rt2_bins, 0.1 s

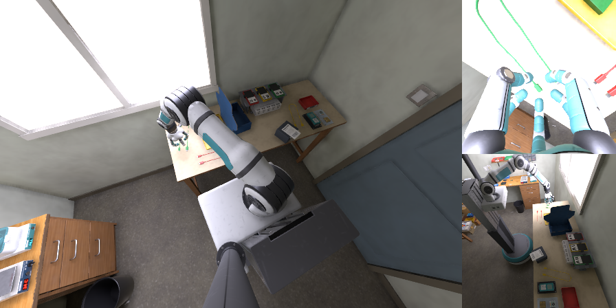R 666 217 930, 12 -6 -99, -91 38 -13, 44, tips 0 -30 146, 29 -9 146, 18 24 147, -17 24 147, -28 -9 146. Base. Camera 2 161 1824, 41 -21 -89, -44 -90 0

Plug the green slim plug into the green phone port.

0 129 129 121 128 128 129 184 128 128 128 128 128 128 128 128 128 128 128 128 128 128 128 128 128 128
